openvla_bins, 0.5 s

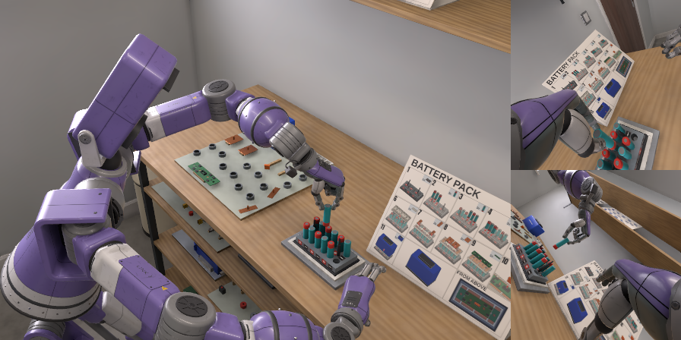R 255 283 1248, 54 24 80, 13 -97 20, 96, tips 15 -12 123, 21 106 124, 4 106 125, -13 107 122. L 190 93 1443, 4 82 57, -100 4 1, 6, tips 15 -31 124, 16 -60 126, 7 -45 65, -11 -42 57. Base. Camera 1105, -3 -82 -57

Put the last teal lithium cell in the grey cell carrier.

128 128 128 128 128 128 255 128 128 128 128 128 128 128 128 128 128 128 128 147 191 137 128 128 128 0 128 128 128 128 128 128 128 128 128 128 128 128 128 128 128
